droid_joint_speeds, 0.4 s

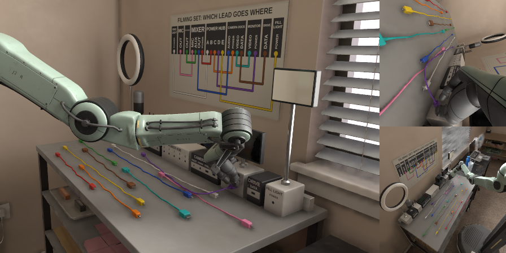R joints 34 51 46 49 -100 -138, 738 -237 853, 55 10 -83, -17 99 0, 5, tips 18 39 149, 21 72 150, 8 54 75, -14 52 67. Torso joints 563. Base. Camera 209 -1006 1217, 44 87 -22, 89 -45 3

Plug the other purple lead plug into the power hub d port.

[0.03, -0.08, 0.24, 0.02, -0.12, 0.10, 0.96, 0.000, 0.000, 0.000, 0.000, 0.000, 0.000, -0.002, -0.005, 0.029, 0.003, -0.006, 0.028, 0.000, 0.000, 0.000, 0.000]
